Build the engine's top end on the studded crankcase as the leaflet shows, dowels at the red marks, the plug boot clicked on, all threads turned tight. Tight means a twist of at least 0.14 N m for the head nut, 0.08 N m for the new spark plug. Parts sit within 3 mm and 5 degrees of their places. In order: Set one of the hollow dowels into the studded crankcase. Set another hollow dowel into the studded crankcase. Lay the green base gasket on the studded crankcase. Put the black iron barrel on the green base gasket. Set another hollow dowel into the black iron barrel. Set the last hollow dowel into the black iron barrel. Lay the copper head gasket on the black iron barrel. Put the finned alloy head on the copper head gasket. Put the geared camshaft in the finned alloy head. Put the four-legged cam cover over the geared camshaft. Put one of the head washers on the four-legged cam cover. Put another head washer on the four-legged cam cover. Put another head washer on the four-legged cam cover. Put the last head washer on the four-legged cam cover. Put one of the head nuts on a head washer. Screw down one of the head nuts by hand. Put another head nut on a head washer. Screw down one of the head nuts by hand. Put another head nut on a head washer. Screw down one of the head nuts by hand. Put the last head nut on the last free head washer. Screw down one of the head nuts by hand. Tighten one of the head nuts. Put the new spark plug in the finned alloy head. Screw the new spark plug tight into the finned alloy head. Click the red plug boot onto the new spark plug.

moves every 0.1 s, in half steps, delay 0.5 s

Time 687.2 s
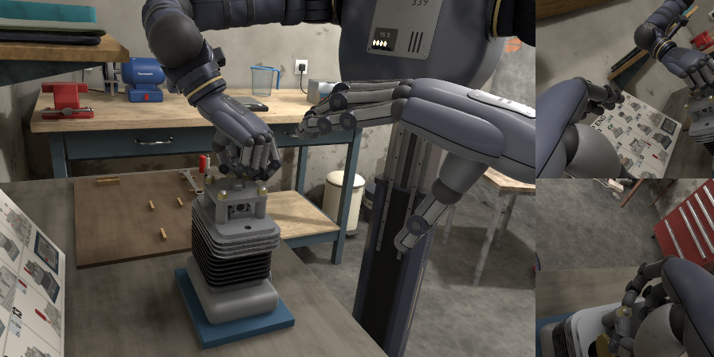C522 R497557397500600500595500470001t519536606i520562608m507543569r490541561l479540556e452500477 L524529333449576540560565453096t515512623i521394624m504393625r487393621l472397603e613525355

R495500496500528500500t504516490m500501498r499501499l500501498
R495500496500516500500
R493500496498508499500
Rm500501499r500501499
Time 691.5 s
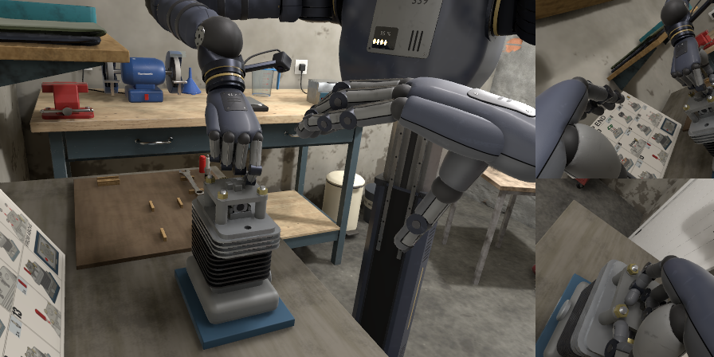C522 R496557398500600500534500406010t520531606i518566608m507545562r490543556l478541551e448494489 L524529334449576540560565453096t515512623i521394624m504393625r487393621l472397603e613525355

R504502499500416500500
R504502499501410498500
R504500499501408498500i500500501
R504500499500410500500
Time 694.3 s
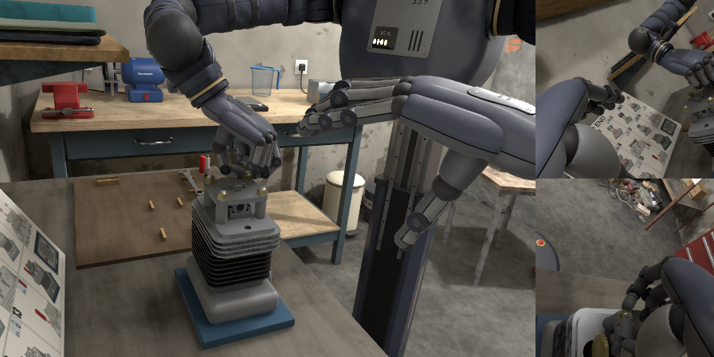C522 R498557398500600501600500493001t516536606i519559608m507543565r490541558l479540553e455502471 L524529334449576540560565453096t515512623i521394624m504393625r487393621l472397603e613525355

R495502494500510500500t503516490r500501499
R494502494500518500500
R494502494500530500500r500501500
R494502494499542502500
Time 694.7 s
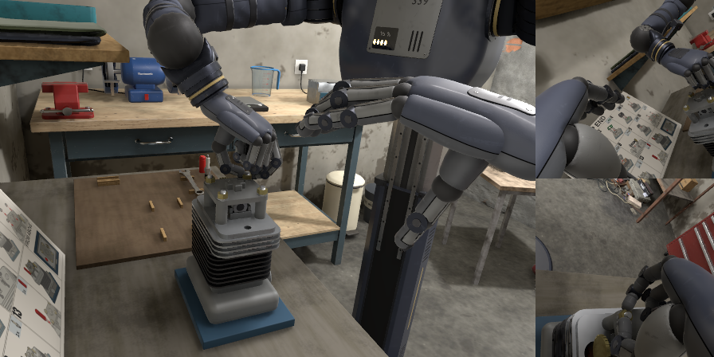C522 R498557398500600500599500486001t517536606i519559608m507544563r490542556l478541551e454501473 L524529334449576540560565453096t515512623i521394624m504393625r487393621l472397603e613525355

R491502495500546500500
R491502495500544500500
R492502493500536500500
R491502495500524500500
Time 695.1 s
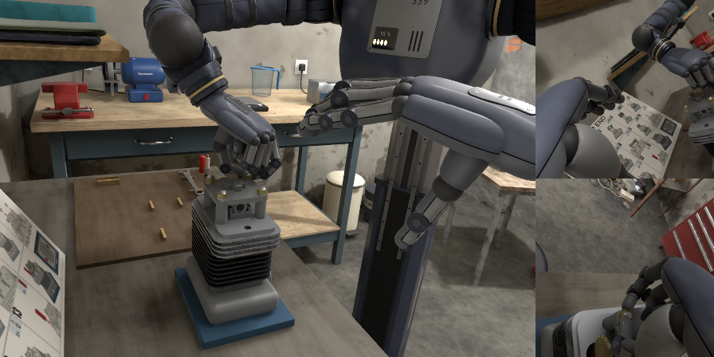C522 R498557398500600500597500477002t517536606i519559608m507545563r490543556l478542551e453501474 L524529334449576540560565453096t515512623i521394624m504393625r487393621l472397603e613525355

Re498492508
hold
R491502495500504500500
Rt505516490i503483489
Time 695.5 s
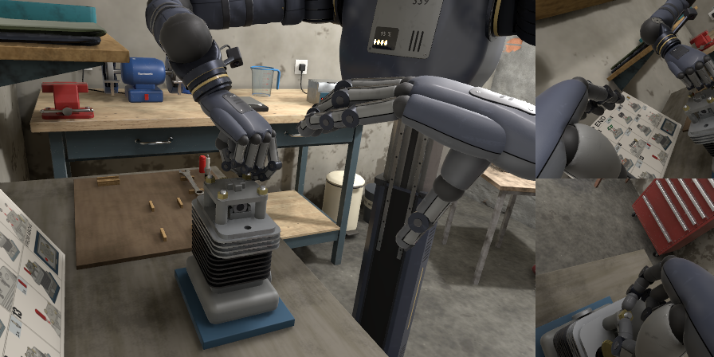C522 R498557398500600500587500451002t516535606i519559608m507545563r490543556l478542551e451500481 L524529334449576540560565453096t515512623i521394624m504393625r487393621l472397603e613525355

hold
hold
R491502495500510500500
R491502495500520500500
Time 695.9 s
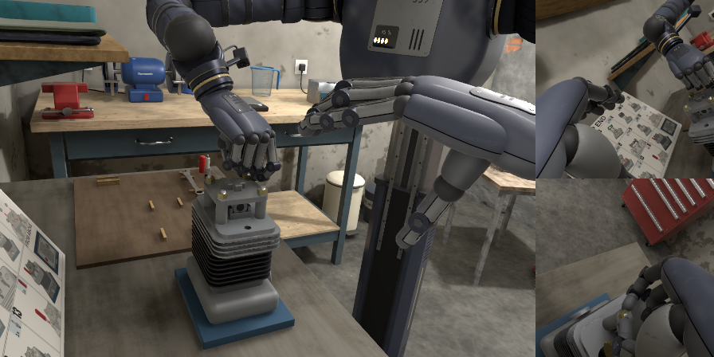C522 R498557398500600501582500443002t516535606i519559608m507545563r490543556l478542551e450499483 L524529334449576540560565453096t515512623i521394624m504393625r487393621l472397603e613524355

R489502496499532502500
R489502496499542502500
R488502498500546500500
R491500501500544500500e495484515
R493500502500534500500e495482511
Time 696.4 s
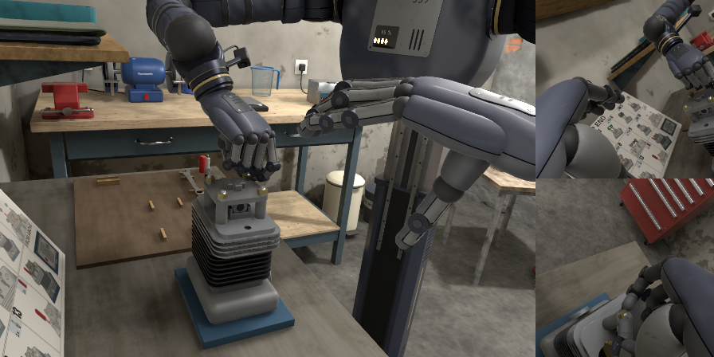C522 R498557398500600501581500442002t516535606i519559608m507545563r490543556l478542551e450498483 L524529334449576540560565453096t515512623i521394624m504393625r487393621l472397603e613524355

R493500502500524500500
hold
hold
hold
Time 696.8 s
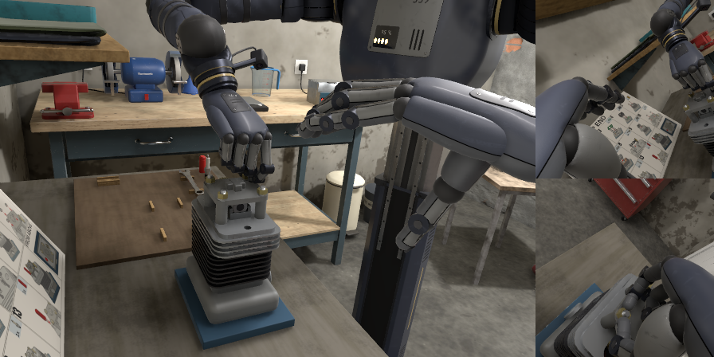C522 R497557398500600500562500421002t518535606i519559608m507545563r490543556l478542551e449497487 L524529334449576540560565453096t515512623i521394624m504393625r487393621l472397603e613524355

Rt501511494i502487493
Rt500503498i500496498
Rt500499500i500501500
Rt500497501i500502500
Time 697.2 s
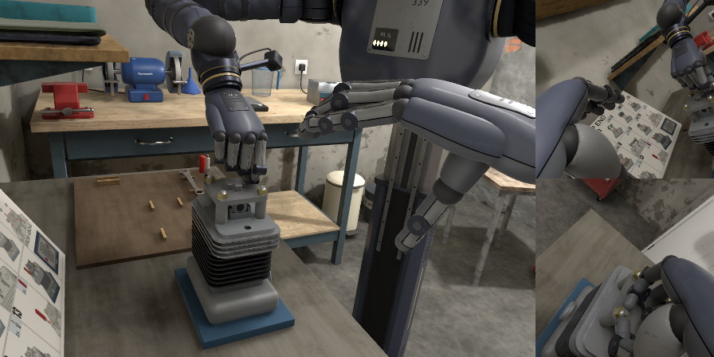C522 R496557397500600500547500412002t519535606i518559608m507545563r490543556l478542551e448494488 L524529333449576540560565453096t515512623i521394624m504393625r487393621l472397603e613525355

Rt500496501i500504500
Rt500494502i500505500m500500501
Rt499496500i499505500m500499505r500499502l500499502
Ri499503499m500499506r500498506l500498505
Rt499499499m500500506r500499504l500499504
Rm500500506r500498506l501498504
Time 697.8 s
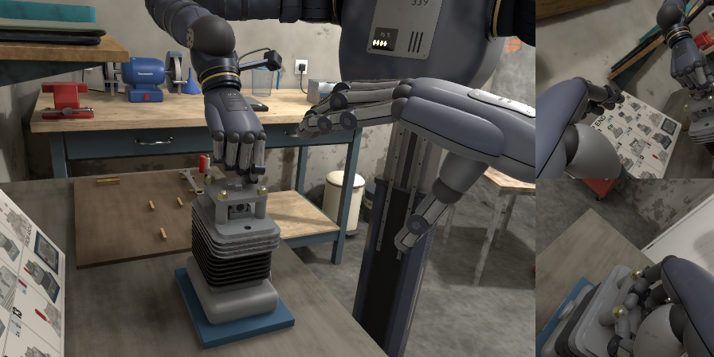C522 R496557398500600500547500412003t519535606i518561609m507545563r490543556l478542551e448494488 L524529333449576540560565453096t515512623i521394624m504393625r487393621l472397603e613525355

Ri500499500m500499505r500499505l501498503
Rl501499503
hold
Rr500500501
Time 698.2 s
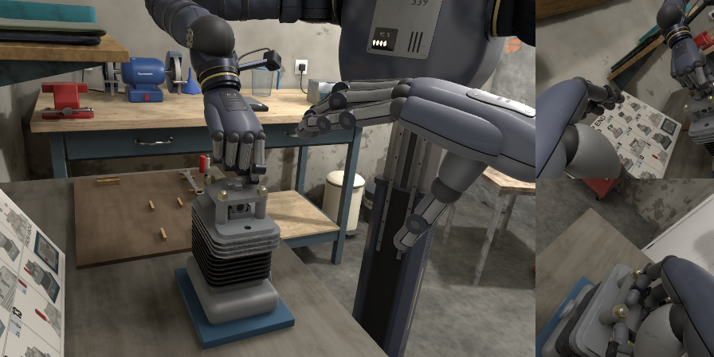C522 R496557398500600500547500412011t518529607i517566608m507544567r490542558l478541553e448494489 L523529334449576540560565453096t515512623i521394624m504393625r487393621l472397603e613525355

Rl500500501
R502500501500494500500m500500501
R502500501500468500500
R504500501500440500500
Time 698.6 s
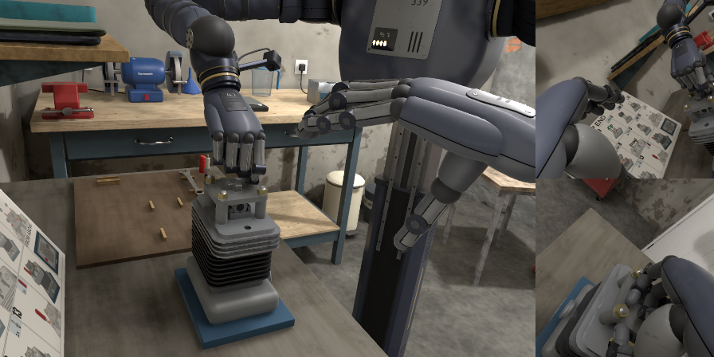C522 R496557398500600500547500412011t518529606i517566608m507543573r490540565l479538558e448494489 L523529334449576540560565453096t515512623i521394624m504393625r487393621l472397603e613525355

R504500499500428500500
R505498497500430500500t500504500i501496500
R505498497499454497500t500505500i501495500
Ri501495500
R501500503500498500500i500495500
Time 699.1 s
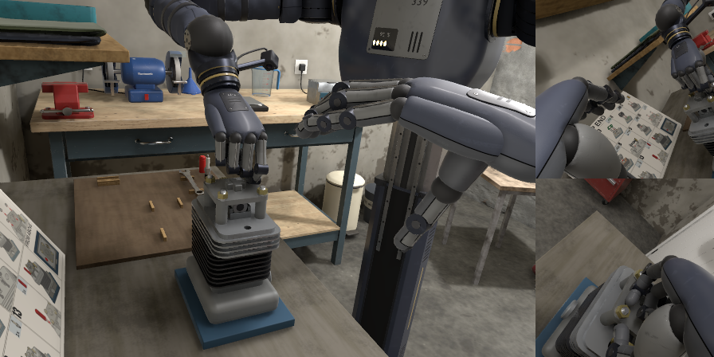C522 R496557398500600501551501414011t518529606i517566608m507543574r490540566l479539559e449495488 L524529334449576540560565453096t515512623i521394624m504393625r487393621l472397603e613525355

Rt500501500i500495500
Rt500501500i499500500
Rt500503500i500501499
Rt500501500i500499499
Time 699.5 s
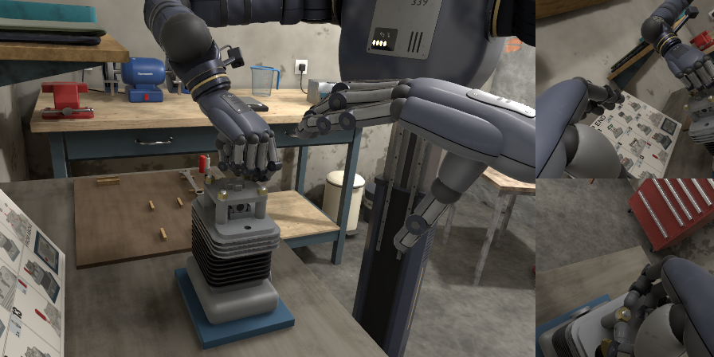C522 R497557397500600500587500450006t518532606i518562608m507543574r490540566l479539559e450498481 L523529333449576540560565453096t515512623i521394624m504393625r487393621l472397603e613525355

Rt501506497i502491496m500500498r500500499l500501499
Rt501513492i503484491m500500497r500500497l501501498
Rt502518489i504479487m500500497l501500497
R497500501500506500500m500500497r500500497l501500497
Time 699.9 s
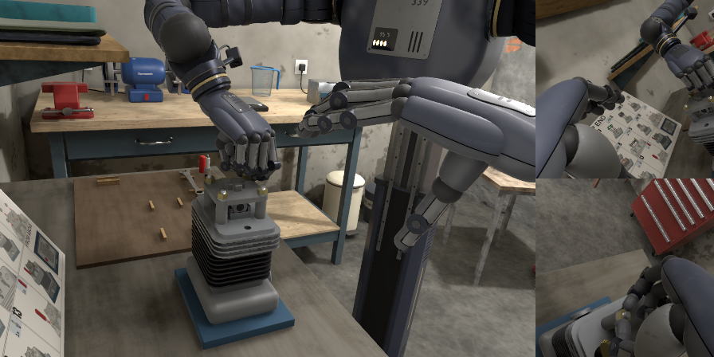C522 R497557398500600500587500451002t518534606i518559609m507543574r490540566l479539559e450498481 L524529334449576540560565453096t515512623i521394624m504393625r487393621l472397603e613525355

R497500501500516500500t502518488m500500497r500500497
R496502501500530500500t502518488m500500497r500500497l500500498
R494502498500540500500t503517489i503481488m500500497r500500497l500500498
R492502498499544502500t503516490i503482489m500500497l500501498e493482521
R492502498499544502500i503483489m500500497r500501497l500501498e495480517
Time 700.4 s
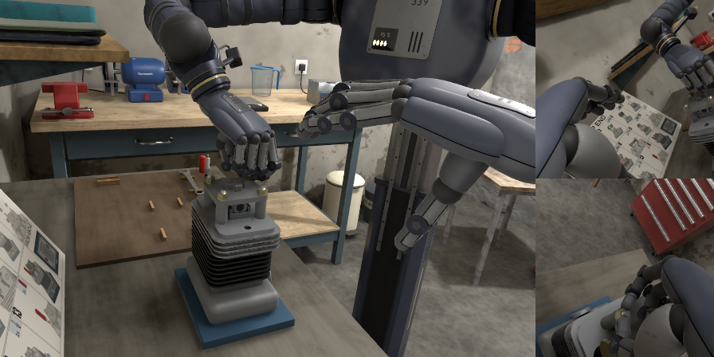C522 R497557397500600500587500451001t518535606i520559608m507543572r490540563l479539557e450498481 L524529333449576540560565453096t515512623i521394624m504393625r487393621l472397603e613525355

R490502499500536500500t504515491m500500497l500501498e496484513
R492502500500524500500i504484490
R492502500500512500500t504514491m500501498r499501499l500501499
R494502500t503514492i503485491
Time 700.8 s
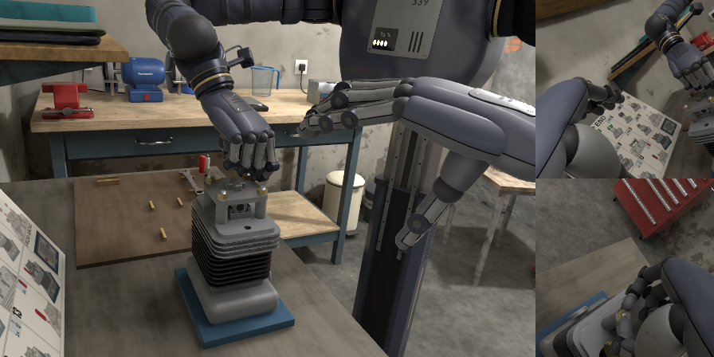C522 R497557398500600500578500438001t516535606i519559609m507543568r490540560l479539555e450497484 L524529334449576540560565453096t515512623i521394624m504393625r487393621l472397603e613525355

Rm500501499r500501499l500501499
R496502501500502500500m500501499r500501499
Rt502513492
hold
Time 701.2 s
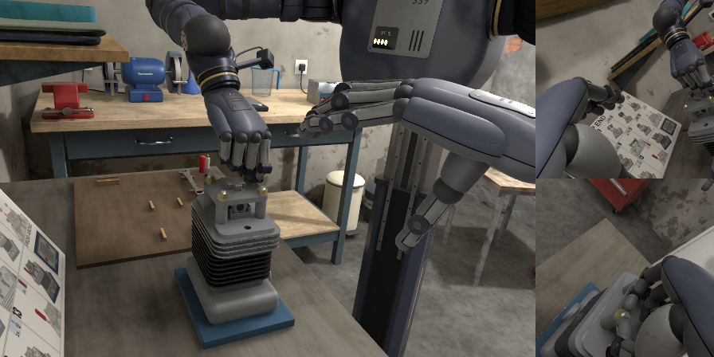C522 R497557397500600500557500418001t517535606i518559609m507543564r490541557l479541552e449494487 L524529334449576540560565453096t515512623i521394624m504393625r487393621l472397603e613525355

Rt501510494i501489493
Rt500504498i500496498
Rt500499500i500501500
Rt500498500i500502500
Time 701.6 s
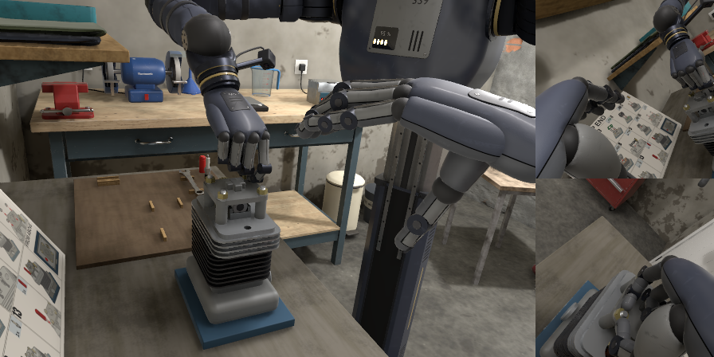C522 R497557397500600500556500417002t518535607i520559609m507545563r490542556l478542551e449494487 L524529333449576540560565453096t515512623i521394624m504393625r487393621l472397603e613525355

Rt500496501i500503500
Rt500495501i500504500
Rt500496500i499506499m500499505r500500503l500498504
Ri498505499m500498507r500499505l500499504
Ri498502499m500499508r500499506l501499504
Rm500500506r500497504l502498503
R500500500i500499500m499500505r500498504l501498503
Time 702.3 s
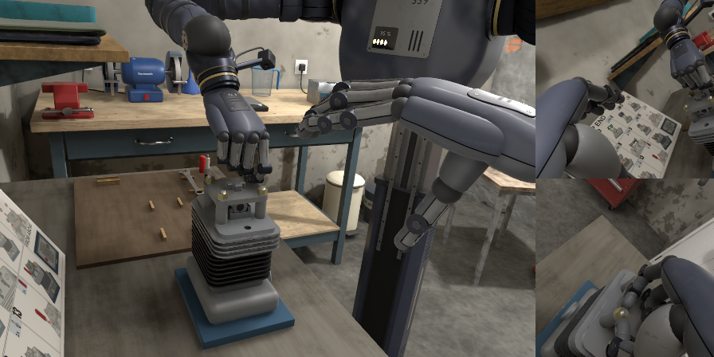C522 R497557397500600500556500417005t518533606i520561609m507545562r490542556l478542551e449494487 L524529334449576540560565453096t515512623i521394624m504393625r487393621l472397603e613525355

Ri500499500l501499504
hold
Rr500501501
Rr500501501
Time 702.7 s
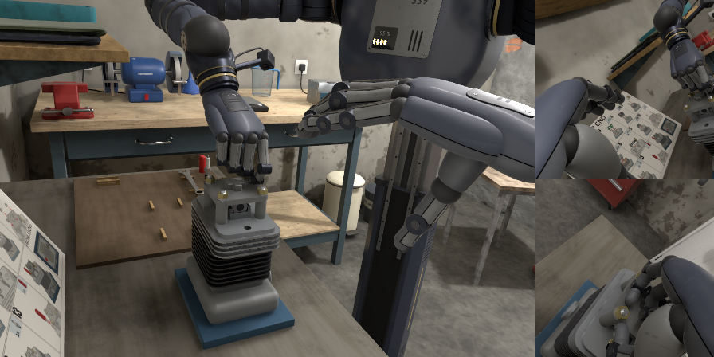C522 R496557398500600500556500417011t518529607i518567608m507543569r490541561l478540555e449494487 L523529334449576540560565453096t515512623i521394624m504393625r487393621l472397603e613525355

R500500500500498500500
R500500500500488500500i500499500
R502500501500474500500
R502500501500454500500
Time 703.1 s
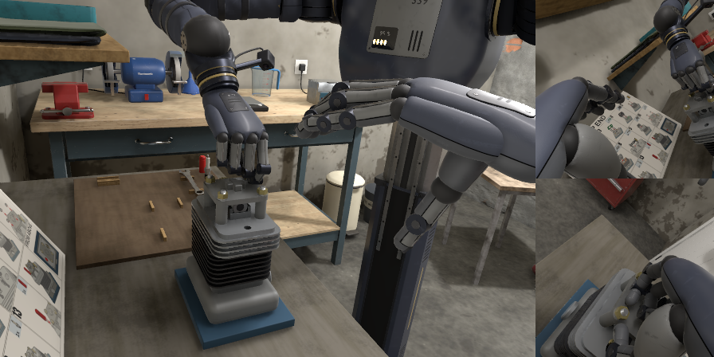C522 R496557397500600500556500417011t518529607i517566608m506543574r490540565l479539559e449494487 L523529334449576540560565453096t515512623i521394624m504393625r487393621l472397603e613525355

R500498500500434500500
R502498501500422500500
R504500499500418500500e519512441
R504500499500416500500
R503500499500414500500
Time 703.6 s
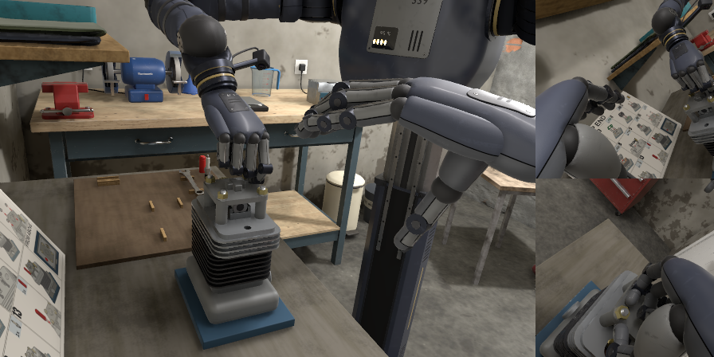C522 R496557398500600500563500423011t518529607i518566608m506543574r490540566l479539560e449495486 L524529334449576540560565453096t515512623i521394624m504393625r487393621l472397603e613525355

R504500501500418500500
R504500501500428500500e530496438
R502500501500446500500
R501500503500464500500t499504500i500496500
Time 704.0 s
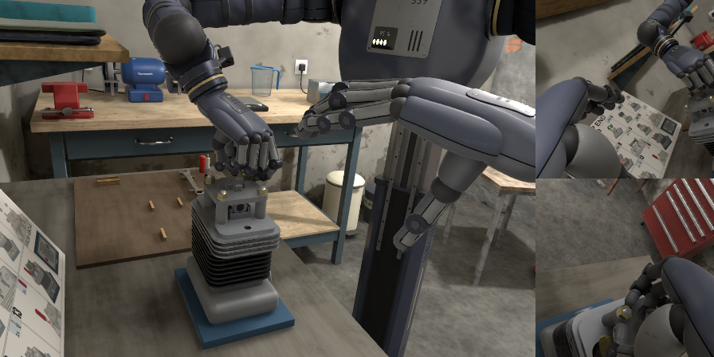C522 R497557398500600500591500460011t518529607i518566608m506543574r490540566l479539560e452498477 L523529334449576540560565453096t515512623i521394624m504393625r487393621l472397603e613525355

R501500503501482503500t500505500i501495500
Rt500504500i501495500
R500500500500500500500t500502500i500495500
Rt500501500i500495500
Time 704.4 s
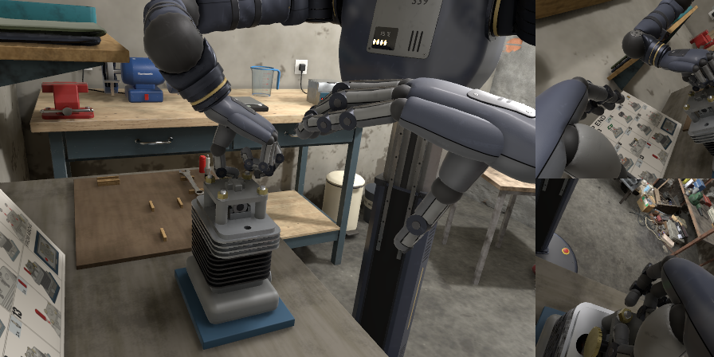C522 R497557398500600500598500520011t518529607i518566608m506543574r490540566l479539560e458499463 L524529333449576540560565453096t515512623i521394624m504393625r487393621l472397603e613525355

Rt500502500
Rt501501498i501496498
Rt501509494i502490493m500500498r500500498l500501498
Rt502516490i504484489m501500497r500500497l500500497
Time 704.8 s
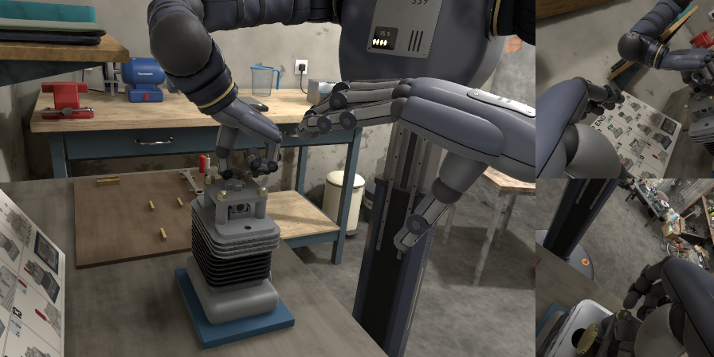C522 R498557398500600500591500542004t518533607i518561608m506543574r490540566l479539560e460499459 L524529334449576540560565453096t515512623i521394624m504393625r487393621l472397603e613525355

Rt502517490i504482488m501500497r500500497l501500497
Rt502519489i504480487m500500497r500500497l501500497
R498500499500508500500m500500497r500500497
R498500499500516500500t502518489i504481487m500500497r500500497l500500498
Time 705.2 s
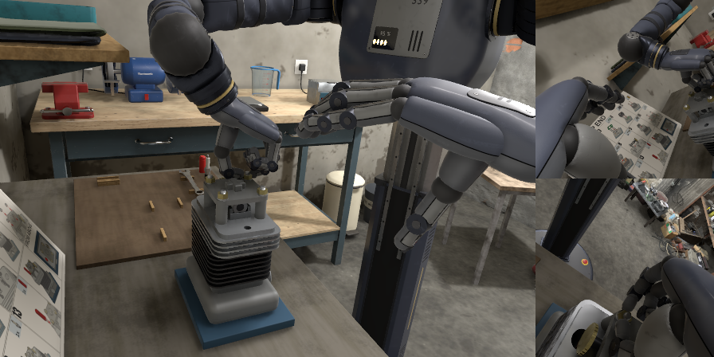C522 R498557398500600500591500542002t518534607i518559608m506543574r490540566l479539560e460499459 L524529334449576540560565453096t515512623i521394624m504393625r487393621l472397603e613525355

R497500497500528500500t501517490i503482488m500500497r500500497l500500498
R497502495500540500500t502516491i503483489m500500497l500500498
R497502495500544500500t502515491m500500497r500501498l500501498e482494532
R496502492500544500500t503514492i502484490m500500497r500501498
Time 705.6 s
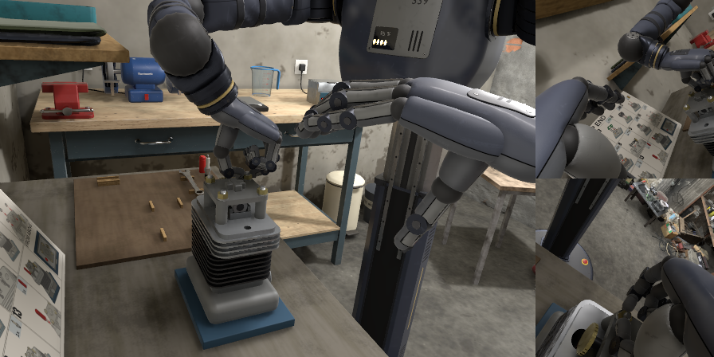C522 R498557398500600500591500542001t518535606i518558608m507543571r490540563l479539557e460499459 L524529334449576540560565453096t515512623i521394624m504393625r487393621l472397603e613525355

R496502492500536500500i503484490m500501498l500501499
R496502492498524499500i502485490r499501499l500501499
R496502492498512499500t506513493m500501499
Ri502485491m500501499r499501499l500501499
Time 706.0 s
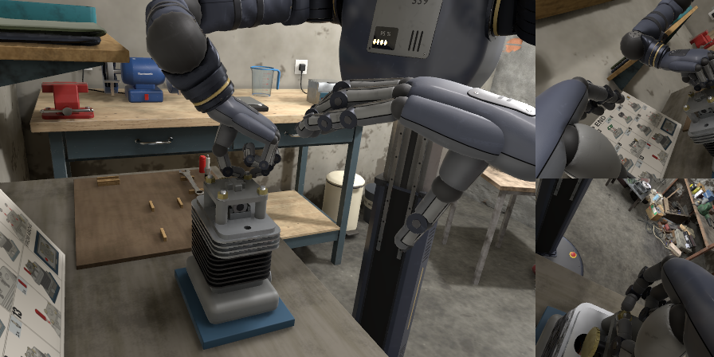C522 R498557398500600501597500523001t516535606i519558608m506543566r490540559l479539553e458500463 L524529334449576540560565453096t515512623i521394624m504393625r487393621l472397603e613525355

Rr500501499
hold
Rt504510495i500488493
Rt501503499i500496498
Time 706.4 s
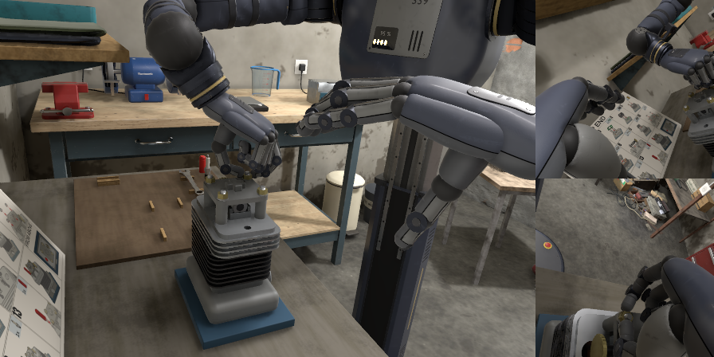C522 R498557398500600501600500499002t514534606i519558609m507544563r490541557l479541552e455499470 L524529334449576540560565453096t515512623i521394624m504393625r487393621l472397603e613525355

Rt500499500i501500500
Rt499498500i501502500
Rt499496502i501503500
Rt499495501i500504500
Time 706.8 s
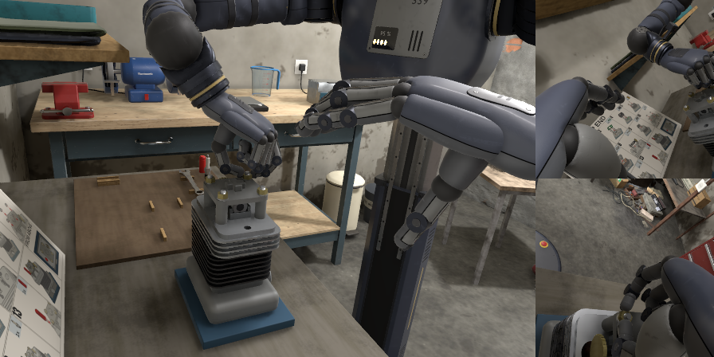C522 R498557398500600500600500498002t515534606i520558609m506545563r490542556l478542551e454499470 L524529334449576540560565453096t515512623i521394624m504393625r487393621l472397603e613525355

Rt501496500i499506499m500499505r500499504l500499504
Rm500498507l500499503
Rt502499499i498502499m500499508r500499507l501498506
Rm500500506l500499503
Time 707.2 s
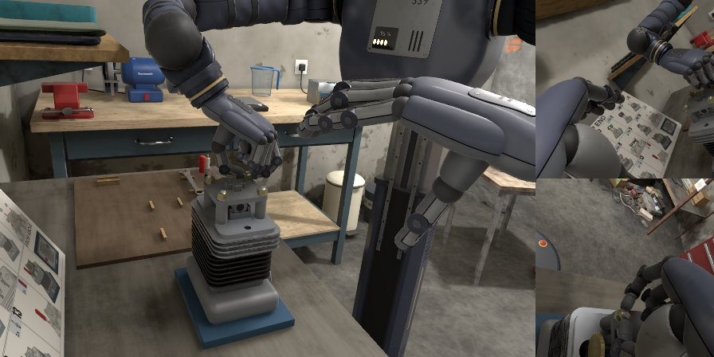C522 R498557397500600500600500497004t516533606i520560609m506545563r490542556l478542551e454499470 L524529334449576540560565453096t515512623i521394624m504393625r487393621l472397603e613525355

Rm500500504r500499504l500500503
Rm500500503r500500502l500500502
Rr500500502
hold
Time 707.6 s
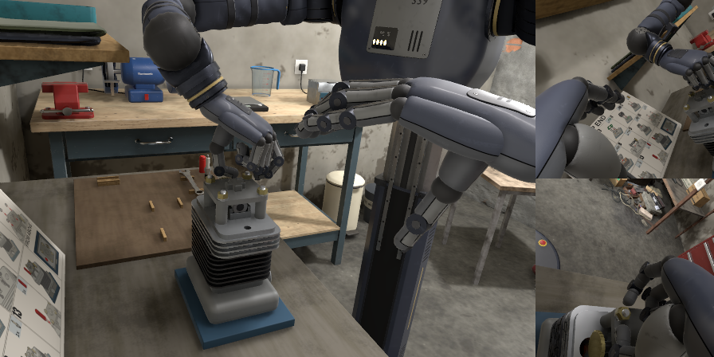C522 R497557397500600500600500497012t516528607i519566608m506544567r490541559l478541554e455499470 L524529334449576540560565453096t515512623i521394624m504393625r487393621l472397603e613525355

Rl501500501
R500496500
R500484500
R499470496
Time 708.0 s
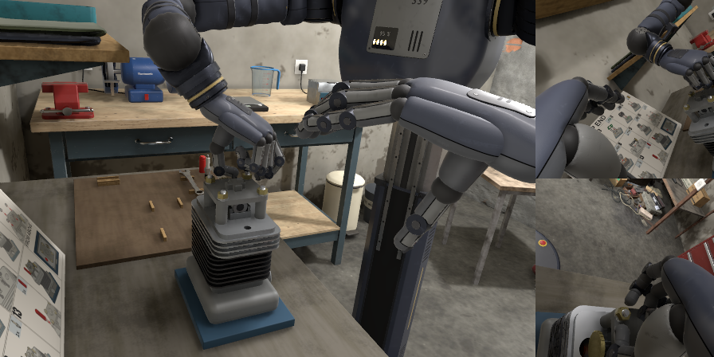C522 R497557397500600500600500497012t517528606i518566608m506543573r490540564l478540558e455499470 L524529334449576540560565453096t515512623i521394624m504393625r487393621l472397603e613525355

R494466486500496500500
R489468474500492500500
R485480460500488500500
R482492450501486503500
R481500448501486503500
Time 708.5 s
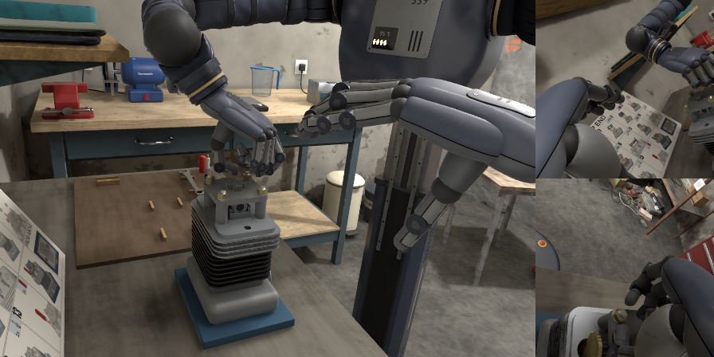C522 R497556397500600500600500497012t517528606i518566608m506543574r490540566l479540559e454499470 L523529334449576540560565453096t515512623i521394624m504393625r487393621l472397603e613525355

R483506448500488500500
R486520458498488499500e536502451
R488532471499490502500
R492532485499494502500
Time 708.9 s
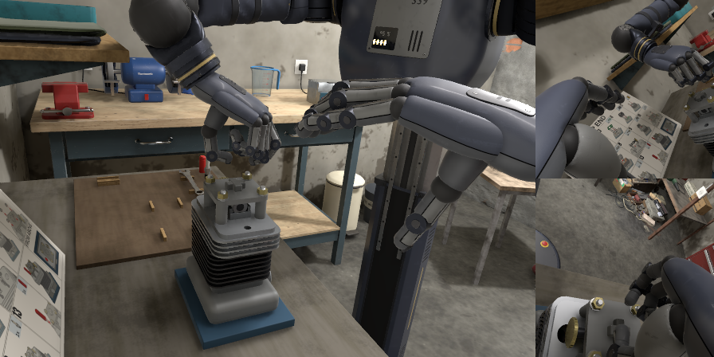C522 R495549392500600500600500502012t517528606i518566608m506543574r490540566l479540559e457496464 L524529334449576540560565453096t515512623i521394624m504393625r487393621l472397603e613525355

R497528495
R500516500
hold
R500500500
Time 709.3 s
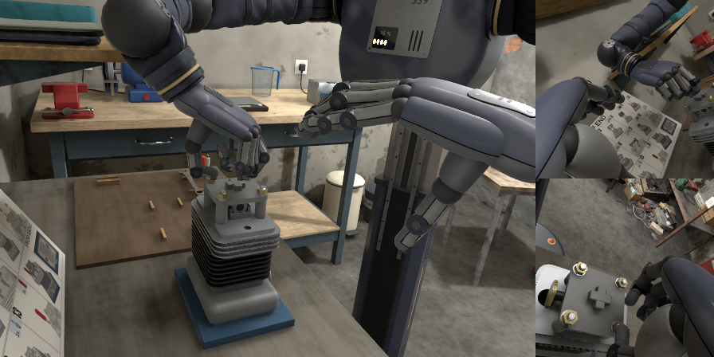C522 R491552380500600500599500513012t517528606i518566608m506543574r490540566l479540559e465497452 L524529333449576540560565453096t515512623i521394624m504393625r487393621l472397603e613524355

hold
Ri500499499
Rt501501500i500499500
hold
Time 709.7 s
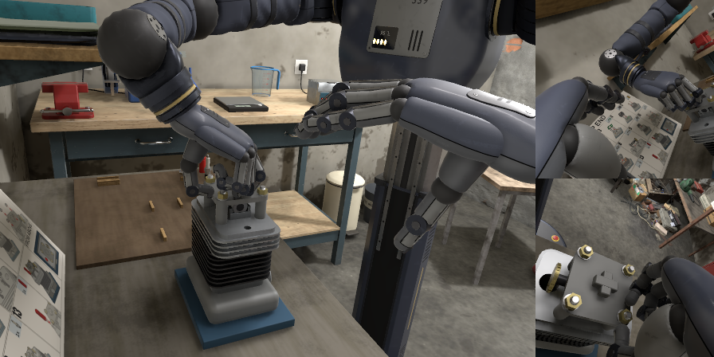C522 R490557379500600500599500515012t517528606i518566608m506543574r490540566l479540559e468499448 L523529334449576540560565453096t515512623i521394624m504393625r487393621l472397603e613524355

R498500499
R499500497t500503500i500496500
Rt499504500i500495500
Rt500504500i501495500
Ri501495500
Rt500502500i500499500
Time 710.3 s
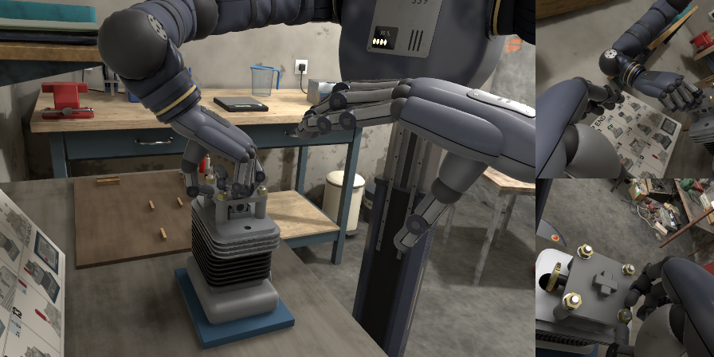C522 R490557379500600500599500515011t518529606i518565608m506543574r490540566l479540559e468499448 L523529334449576540560565453096t515512623i521394624m504393625r487393621l472397603e613524355

Rt500502500
Rt500503500
Rt500501499i500496498
Rt501508495i502488494m500500498r500500498l500500498
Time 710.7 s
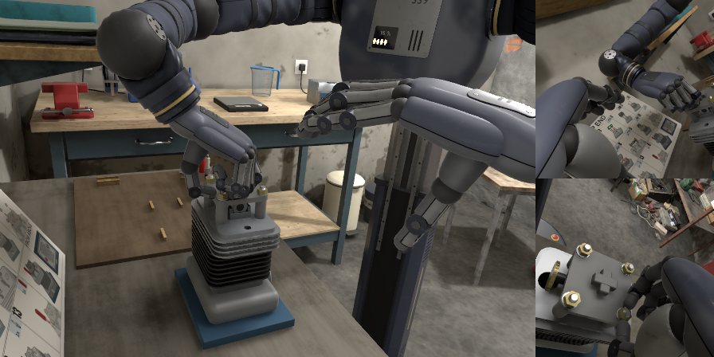C522 R490557378500600500599500515004t517533606i518561608m507543574r490540566l479540559e468499448 L524529334449576540560565453096t515512623i521394624m504393625r487393621l472397603e613524355

Rt502516490i503481488m499500497r500500497
R500500500500502500500t502518489i504480487m499500497l501500497
R500498500500508500500i504480487m500500497r500500497
R497498501500516500500t502519489m500500497r500500497l501501498
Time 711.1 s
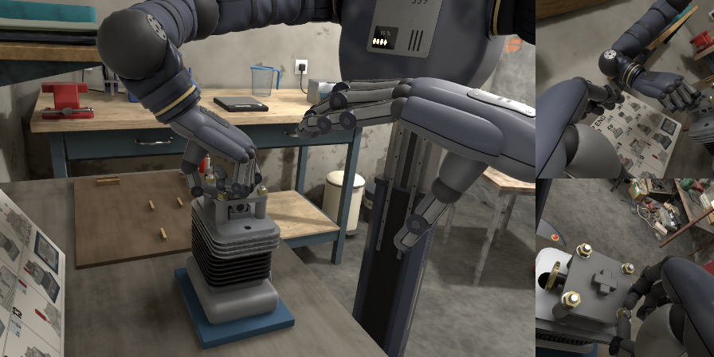C522 R490557378500600500599500515002t518535606i518561608m507543574r490540566l479540559e468499448 L524529334449576540560565453096t515512623i521394624m504393625r487393621l472397603e613524355

R498500499500528500500m500500497r500500497l501501498
R497500497500538500500t503517489i504481487m500500497r500500497l500500498
R497500497498544499500t503516490i504482488m500500497l500500498e470498535
R497500497498544499500i503483489m500500497r500501497l500500498
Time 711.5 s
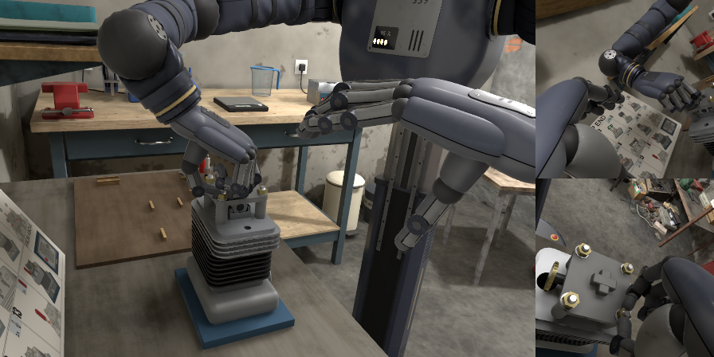C522 R490557378500600500599500513000t518536606i519559608m506543571r490540563l479540557e468499448 L524529333449576540560565453096t515512623i521394624m504393625r487393621l472397603e613524355

R497500497500534500500t503515491m500500497l500501498
R497500497501524498500i504484489m500501498
Rt502514491r499501499l500501499
Ri503484490m500501499l500501499
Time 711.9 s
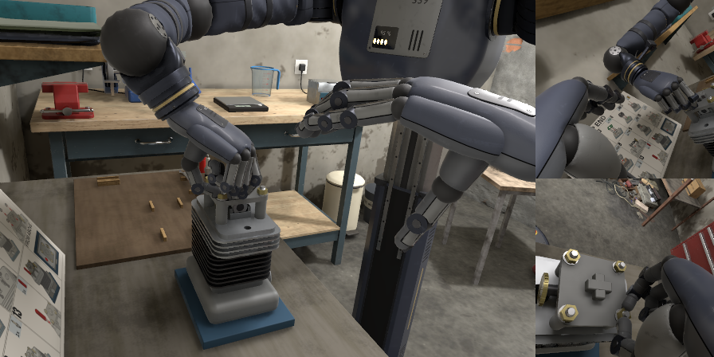C522 R490557378499600501600501491000t517536606i518559609m506543567r490540560l479540554e465500453 L524529334449576540560565453096t515512623i521394624m504393625r487393621l472397603e613524355

Rm500501499r499501499
hold
R497500495499502502500
R497500495499508502500
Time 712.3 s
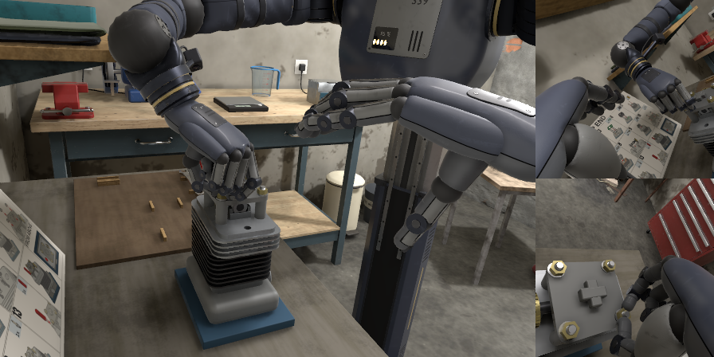C522 R490557378500600501595500469001t517536606i518559609m506544564r491541557l479541552e460499459 L524529334449576540560565453096t515512623i521394624m504393625r487393621l472397603e613525355

R497500497498518499500t502514492i503485491r500501499
R495500496498530499500
R495500496500540500500e483490528
R494500498500544500500
R494500498500544500500
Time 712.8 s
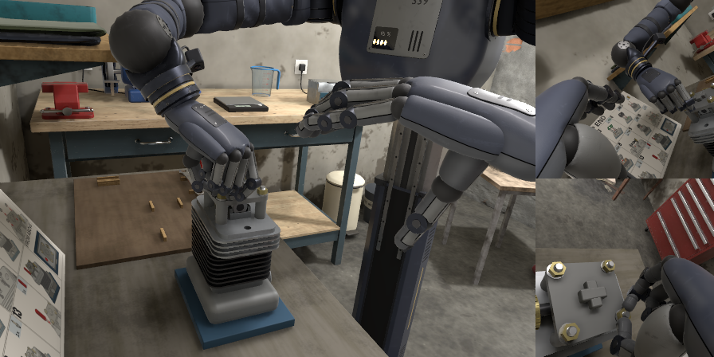C522 R490557378500600501595500468001t517535606i518559608m506545563r490542556l478542551e460499460 L524529334449576540560565453096t515512623i521394624m504393625r487393621l472397603e613525355

R495500496500534500500t504513492
R495500496500524500500e492484512
hold
Ri501486491
